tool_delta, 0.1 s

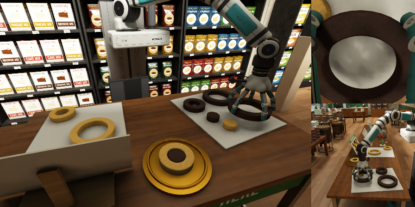R 421 352 599, 0 100 0, 93 0 38, 158, tips 0 -95 144, 87 -29 145, 55 75 144, -55 76 144, -89 -29 144. Base. Camera 431, -1 48 87, 100 1 0

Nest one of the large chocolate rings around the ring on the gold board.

R489449491500500500498t500504501i495502502m496496502r503495502l505501502 B500500500
